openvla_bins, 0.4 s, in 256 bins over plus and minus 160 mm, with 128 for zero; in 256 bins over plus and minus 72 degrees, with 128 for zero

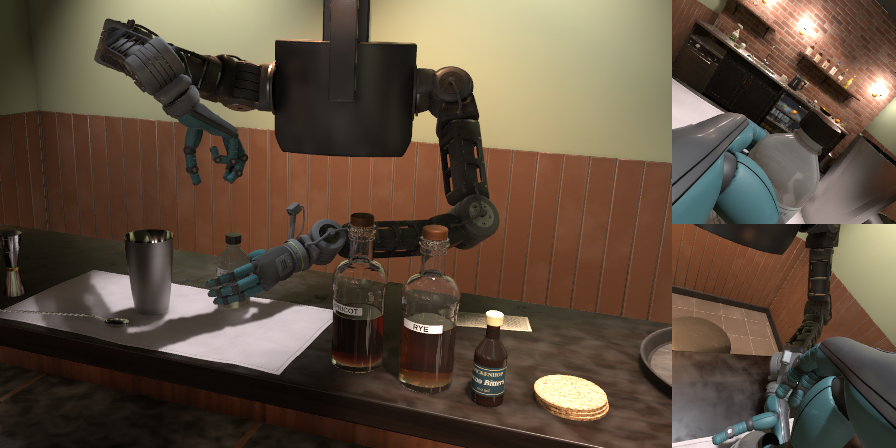R -221 -86 1283, -4 96 28, 85 -11 51, 46, tips 15 16 124, 24 78 125, 6 78 125, -10 40 66. L -216 99 1315, -96 27 7, 0 -23 97, 89, tips 15 5 125, 21 -99 125, 4 -99 125, -12 -99 121. Base. Camera 513, 3 -96 -27

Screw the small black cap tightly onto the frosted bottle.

128 128 128 128 128 128 124 128 128 128 128 128 128 128 128 128 128 128 128 148 120 127 128 128 128 237 128 128 128 128 128 128 128 128 128 128 128 128 128 128 128
